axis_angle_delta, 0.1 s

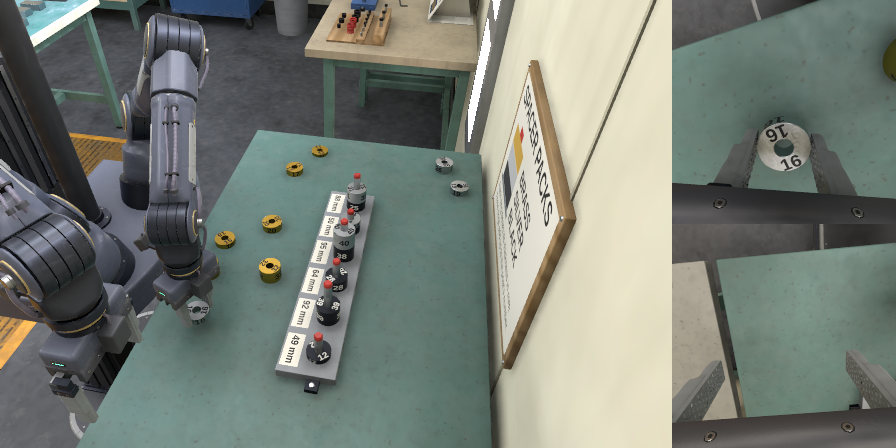R 311 -432 1062, 0 0 -100, 0 100 0, 110. L 303 -195 894, 0 0 -100, 38 93 0, 45. Base. Camera 670 -739 1666, -13 73 -67, 98 19 1

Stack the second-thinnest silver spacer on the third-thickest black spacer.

right position: 0.0 0.0 0.0; rotation: -0.96 0.28 0.09 0.1
left position: 4.2 2.3 2.0; rotation: 0.02 0.03 1.00 2.5; gripper: 2.5
